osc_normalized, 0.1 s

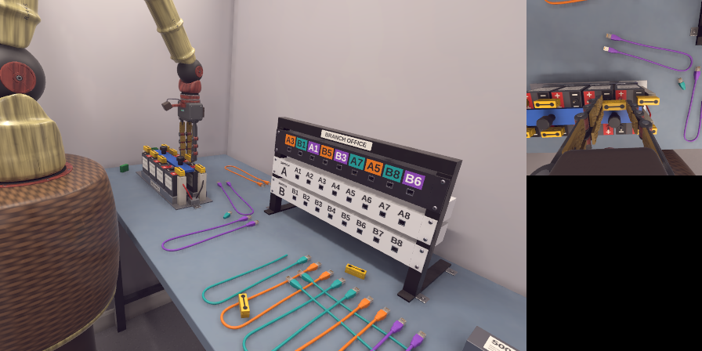R 525 97 146, 0 0 -100, -16 -99 0, 46. Base. Camera -89 -748 440, 73 60 -33, 65 -75 9

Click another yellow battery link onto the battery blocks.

[0.001, 0.000, -0.034, 0.000, 0.000, 0.000, 0.51, 0.000, 0.000, 0.000]
